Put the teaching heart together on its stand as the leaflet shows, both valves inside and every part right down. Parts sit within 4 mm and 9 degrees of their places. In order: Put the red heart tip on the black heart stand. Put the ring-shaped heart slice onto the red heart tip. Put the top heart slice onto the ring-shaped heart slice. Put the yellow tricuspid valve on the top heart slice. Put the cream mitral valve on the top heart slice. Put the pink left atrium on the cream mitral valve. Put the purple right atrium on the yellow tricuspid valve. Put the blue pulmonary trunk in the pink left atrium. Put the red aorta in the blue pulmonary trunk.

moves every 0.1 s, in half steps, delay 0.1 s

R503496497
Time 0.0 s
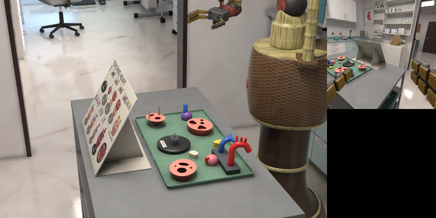C525 R543643800433508426426488566132e606539824

B500501503
B500502511
R500498497 B500504523
B500506536
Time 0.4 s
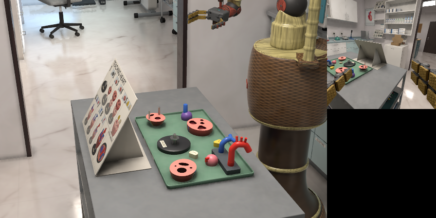C525 R543643798434507425425489565132e605539823

B500508547
B500510557
B499512566
B499514574
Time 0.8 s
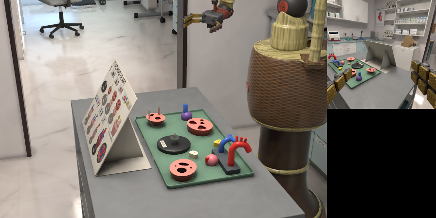C525 R538643779445507417416489554132e597539814

B499515579
R503496497 B499515583
B499515585
B499515585
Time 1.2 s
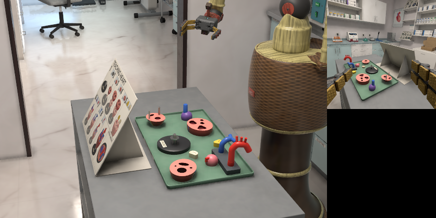C525 R536643748465508407407489534132e587539796

B499515582
B499514578
B500513573
B500512566
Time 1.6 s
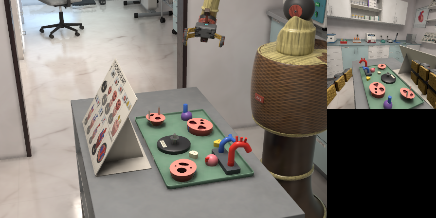C525 R541643721485508401402489515132e580539775

B500510557
B500508546
B500506535
B500504523
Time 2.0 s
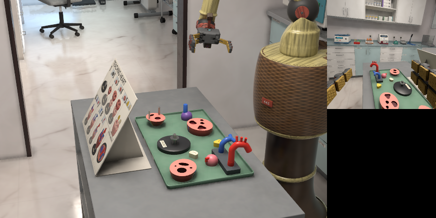C525 R549643698502508400401489497132e578539760

B500502511
hold
hold
B500500500
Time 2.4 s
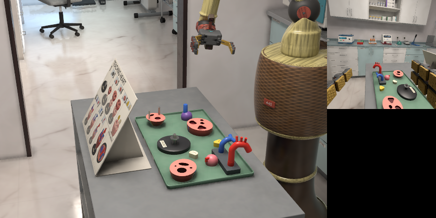C525 R551643695505507400401489494132e578539756

R502498496503500500500
R495502491509502498500
R481510487516504495500
R468514482525506490500
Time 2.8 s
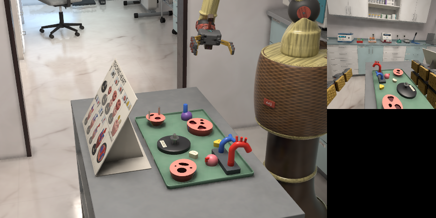C525 R550644694504511401401490494132e578538755

R454516478534510488500
R440514477541516487500
R427508477544524487500
R414496480545534489500
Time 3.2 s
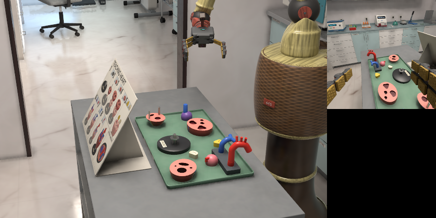C525 R539648689499534406400500501132e583532748

R406480483544542490500
R403462489539550491500
R406444492532554495500
R410426494524558498500
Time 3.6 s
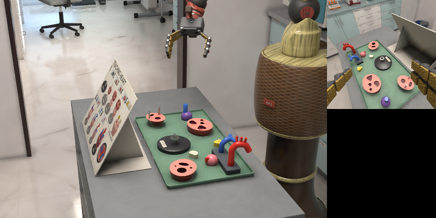C525 R520644686477559422405504531132e595520739

R419416496516558500500
R433410500510554502500
R447414502504548505500
R461420503499540506500
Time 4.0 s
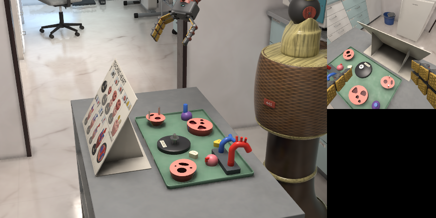C525 R504628685452565442423501564132e611511733

R476436502498532504500
R484454503498520504500
R494478502500510503500
R498490501
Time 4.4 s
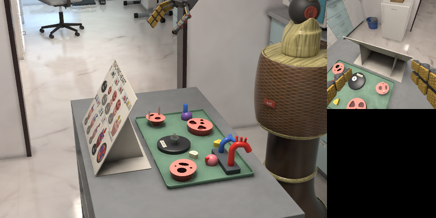C525 R499617685440564451437500578132e620508732

hold
hold
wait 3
R504494502
hold
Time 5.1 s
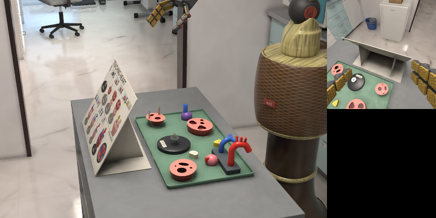C525 R499616685439563452438500578132e621508732

hold
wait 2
R503498500
R503504500e496508498
R504512502e496516498
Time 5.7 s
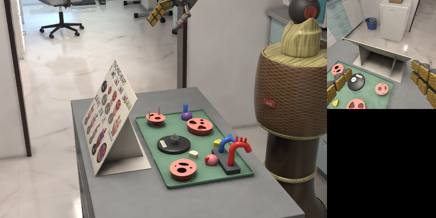C525 R499616685439563452438500578132e622507732

R504522502e496526498
R503530500e496534498
R503538500e493544498
R503548500e492548499
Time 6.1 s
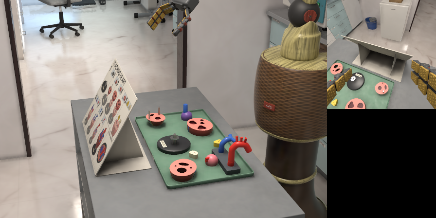C525 R499620685439563452438500578132e622512732

R503554500e489552499
R503552500e490552498
R501546502e493550498
R501542502e496548498
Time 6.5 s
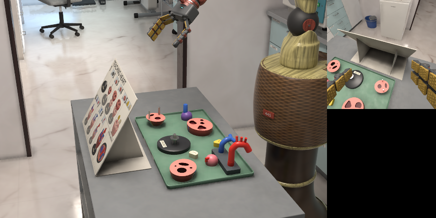C525 R499632685439563452438500578132e621522732

R504544502e496548498
R503544500e496548498
R503544500e496548498
R503544500e494548499
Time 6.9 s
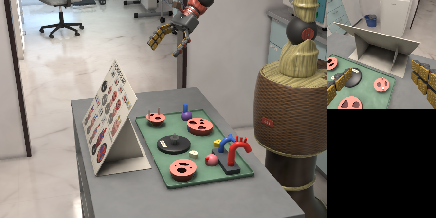C525 R499641685439563452438500578132e621531732

R503542500e496546498
R503542500e496546498
R501540502e496546498
R501542502e494548499
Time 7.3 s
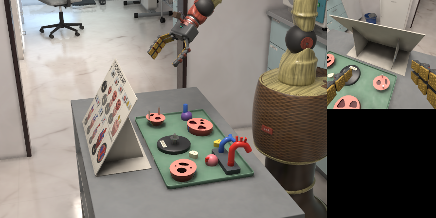C525 R499650685439563452438500578132e621541732

R501542502e494548499
R503542500e496548498
R503542500e496546498
R503542500e496546498
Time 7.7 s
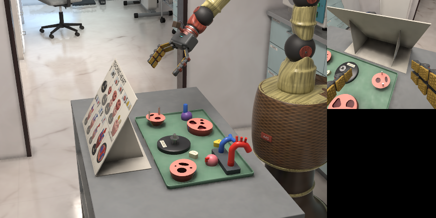C525 R499658685439563452438500578132e621550732

R503542500e496546498
R503542500e496548498
R503542500e496548498
R503542500e496548498
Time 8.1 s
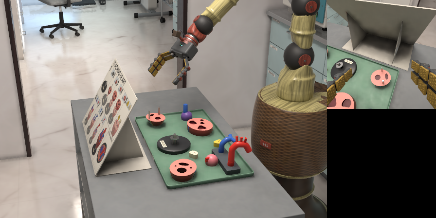C525 R499669685439563452438500578132e621559732

R501542502e496546498
R501542502e494546499
R501540502e496546498
R503536500e499544498
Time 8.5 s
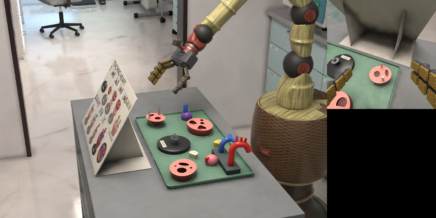C525 R499677685439563452438500578132e621568732

R503528500e503540500
R503518500e500530500
R501508502
hold
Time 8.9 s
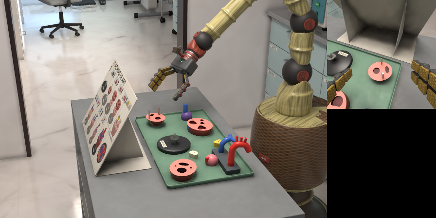C525 R499685685439563452438500578132e622576732

hold
hold
hold
hold
R494518489500500497474
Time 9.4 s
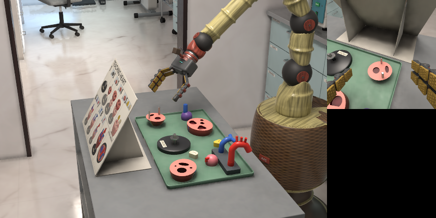C525 R499685685439563452438500578132e622576732

R484540480503500495500
R476560471505498493500
R475560469505498493500
R482554478503498495500
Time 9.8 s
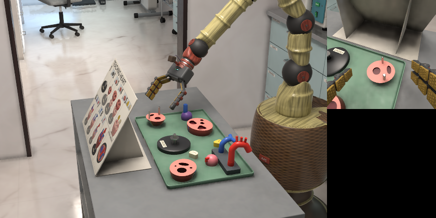C525 R495694681442567453437500578132e614579730

R491542489502500496500
R499534496
R500528497
R502518499
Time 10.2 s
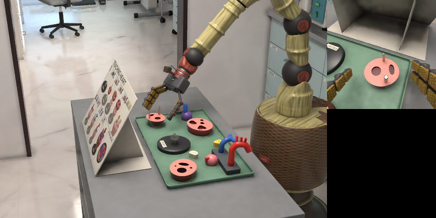C525 R493703678444569454437501577132e606583727

hold
hold
R503496500500500500460
R503496500500500500468
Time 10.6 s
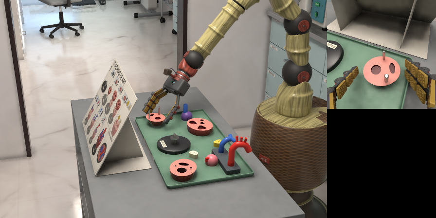C525 R493705678444569454437501578105e604584727

hold
hold
hold
hold
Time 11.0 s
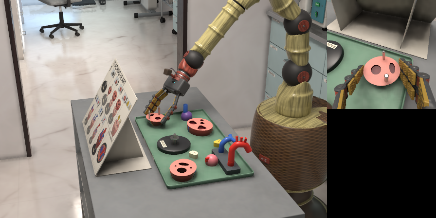C525 R493705678444569454437501577084e604584727

hold
R503498500501500502492
hold
hold
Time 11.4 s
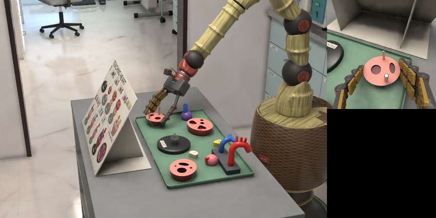C525 R493705678444569454437500578083e604584727

hold
hold
hold
hold
R502474499
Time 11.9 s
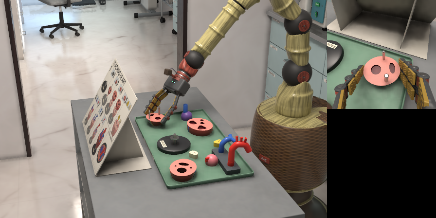C525 R493705678444569454437500578083e605584727

R505450491500502500500
R512436464500510500500
R525446439500516500500
R531456415500520500500
